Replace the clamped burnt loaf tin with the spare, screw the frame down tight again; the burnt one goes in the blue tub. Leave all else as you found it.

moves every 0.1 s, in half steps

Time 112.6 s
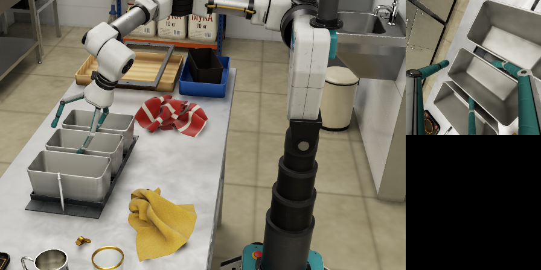C531 R419704580455589507588545487118t500425700i555525701m445526701e490620654

hold
R503498498
hold
hold
R503500498t500505500i501507498m500506499
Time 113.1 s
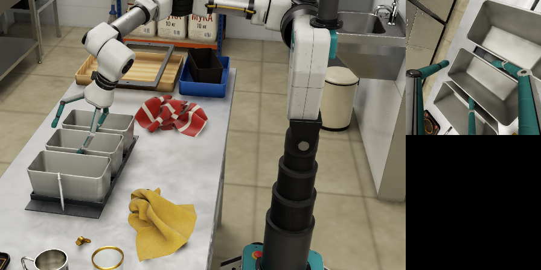C531 R419704580455589507588545487118t500425700i555525701m445526701e490620654

hold
Rt500501500i499506499m502505499
Rt500502500i503505500m497506500
R502498499i503505500m496505500
R502494499t500502500i503504500m496505500
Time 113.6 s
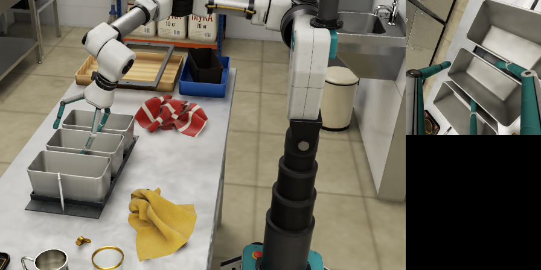C531 R420704580455589507588545487125t500431699i559535700m441535700e490620654

R502488499i501500500m499500500
R502480499
R502470499
R502458499i499499500
R501450497
